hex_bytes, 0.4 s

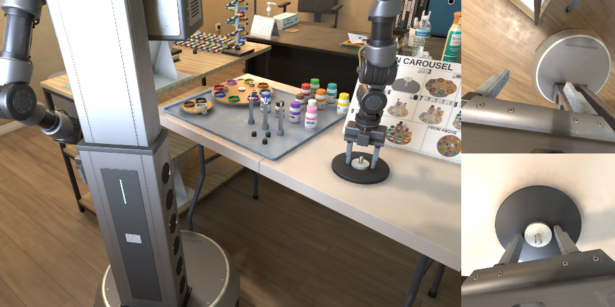R 376 626 978, 1 100 0, 90 -1 -43, 62. L -507 789 1140, 4 100 8, 95 -2 -30, 110. Base. Camera 1373, -2 51 86, 100 3 0

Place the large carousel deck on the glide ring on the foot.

8697686848008008006F3800800800800800800000800800800
